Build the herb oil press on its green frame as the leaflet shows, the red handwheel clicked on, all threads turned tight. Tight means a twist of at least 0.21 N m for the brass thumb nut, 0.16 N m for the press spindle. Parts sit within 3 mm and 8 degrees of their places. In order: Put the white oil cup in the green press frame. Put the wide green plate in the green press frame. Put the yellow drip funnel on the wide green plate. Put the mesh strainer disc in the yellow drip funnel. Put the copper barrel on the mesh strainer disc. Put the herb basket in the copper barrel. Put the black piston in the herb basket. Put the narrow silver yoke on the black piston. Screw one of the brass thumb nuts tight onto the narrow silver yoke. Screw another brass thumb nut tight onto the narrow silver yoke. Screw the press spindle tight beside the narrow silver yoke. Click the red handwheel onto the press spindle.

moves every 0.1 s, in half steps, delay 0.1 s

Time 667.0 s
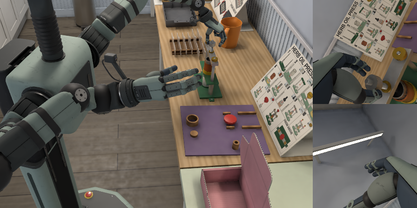C541 R516609400587490549541458419080t513490603i518589604m503590605r489590602e423622343 L566697583499600500404499527041t513489605i520435606m505435605r492466556e491623556

L526498500t500496500
L525498487t501495500
L518498476
L504496467t503496500
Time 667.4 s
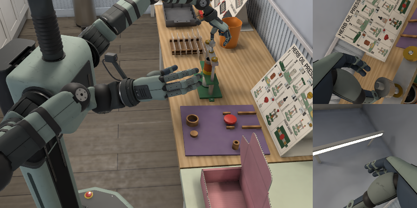C541 R516609401587490549541458419080t513490603i518589604m503590605r489590602e423622342 L571697583499600500404499527039t509487605i520435606m505435605r492466556e494627556

L492496464t506497500
L477498469
L465498481t509504500
L461500499t507508501
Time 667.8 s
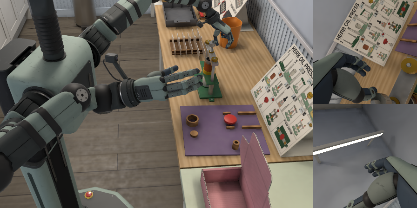C541 R517609400587490549541458419080t513490603i518589604m503590605r489590602e423622342 L571697576500600500404500527030t512478604i520435606m505435605r492466556e494620551

L465502514t504510501
L477502526t500509501
L488502530t498506500
L503500530t496503500
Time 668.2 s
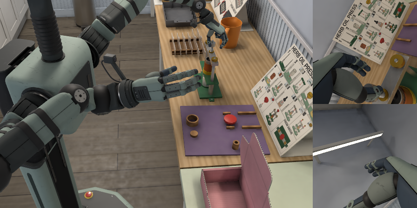C541 R516608400587490549541458419080t513490603i518589604m503590605r489590602e423622342 L565697580500600500404500527040t519488605i520435606m505435605r492466556e491620554

L514500523t495500500
L523498512t495498500
L526498500t496496500
L523496486t498495500
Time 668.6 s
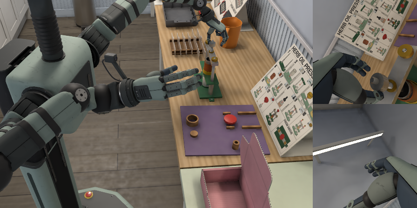C541 R516609401587490549541458419080t513490603i518589604m503590605r489590602e423622343 L569698584500600500404500527043t512491605i520435606m505435605r492466556e493626557

L516498475t500495500
L504496467t502495500
L491496466t505495500
L479498470t509497500
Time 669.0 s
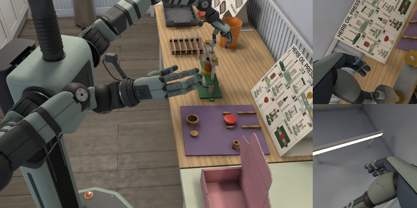C541 R516609401587490549541458419080t513490603i518589604m503590605r489590602e423622342 L572698580500600500404500527036t504484603i520435606m505435605r492466556e494624554

L467498477t512502501
L459500493t511508502
L462504512t508511502
L474504526t503512502
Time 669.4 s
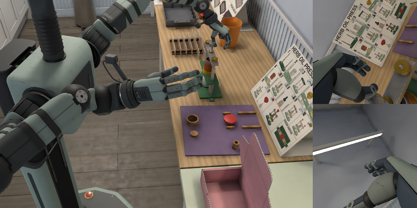C541 R516609399587490549541458419080t513490603i518589604m503590605r489590602e423622342 L567697576500600500404500527031t517479604i520435606m505435605r492466556e492619552

L489502533t500509501
L503500530t496504500
L514500523t494500500
L522498509t494498499
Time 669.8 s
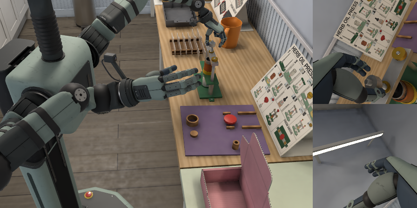C541 R516608401587490549541458419080t513490603i518589604m503590605r489590602e423622343 L566698583500600500404500527043t517491605i520435606m505435605r492466556e491623556

L525496497t496496499
L523496486t498495499
L518498476t500494500
L506498468t503495500
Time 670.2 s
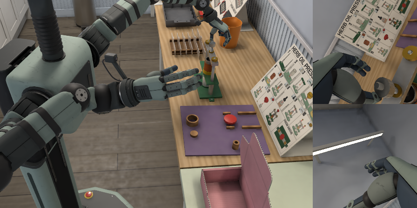C541 R516609401587490549541458419080t513490603i518589604m503590605r489590602e423622342 L571698583499600500404499527041t508489604i520435606m505435605r492466556e494627556

L493496465t506495501
L478496467t509497501
L465498476t512501501
L459502493t511506501
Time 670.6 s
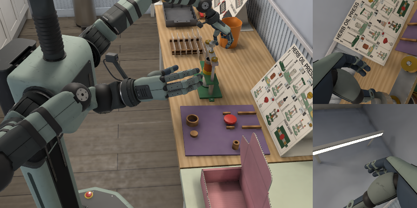C541 R517609400587490549541458419080t513490603i518589604m503590605r489590602e423622342 L571697577500600500404500528029t509477603i520435606m505435605r492466556e494621551

L461504513t507510501
L474502526t503510501
L490500531t500507501
L504500531t497505501
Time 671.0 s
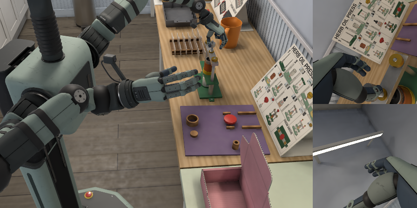C541 R516608400587490549541458419080t513490603i518589604m503590605r489590602e423622342 L565698579500600500404500527039t519487604i520435606m505435605r492466556e491620554

L515500521t495502500
L522498509t495499500
L526498500t496496500
L523496486t497494500
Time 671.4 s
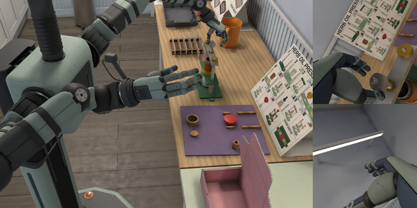C541 R516609401587490549541458419080t513490603i518589604m503590605r489590602e423622343 L568698584499600500404499527045t513493605i520435606m505435605r492466556e493626557

L519498474t499493500
L511496464t502493500
L499496457t506493500
L479496454t510494500
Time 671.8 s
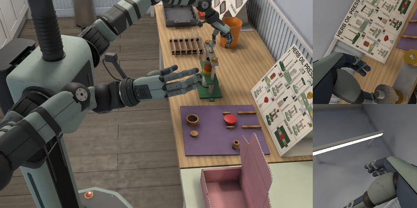C541 R516608401587490549541458419080t513490603i518589604m503590605r489590602e423622342 L573698580500600500404500527038t504485604i520435606m505435605r492466556e494624553

L459498463t511500500
L450498490t507503500
L452498517t501503500
L467500538t498503501
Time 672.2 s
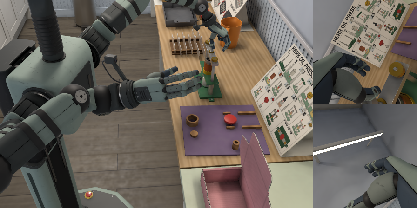C541 R516609400587490549541458419080t513490603i518589604m503590605r489590602e423622342 L565698574500600500404500527035t516483604i520435606m505435605r492466556e492617550

L486502545t497501501i499502500m500502500
L495500530500496500500t498500500
L497496508500486500500
L498492496500450500500
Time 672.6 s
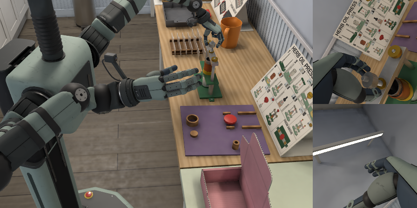C541 R516609401587490549541458419080t513490603i518589604m503590605r489590602e423622343 L562699582500600500403500524035t513485605i520437606m505437605r492466556e490618553

L497494493502414501500
L496496495502396501500
L497498498502392501500
L499500502500392500500
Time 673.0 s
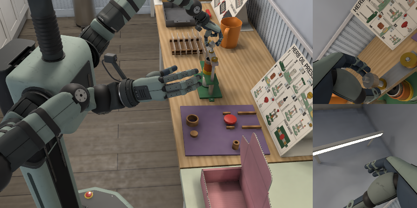C541 R516609400587490549541458419080t513490603i518589604m503590605r489590602e423622342 L562698581499600500407499462034t513484604i519437606m505437605r492466556e494608536

L499500502500394500500
L497500501502392501500
L498498499502392501500
L498498499502392501500
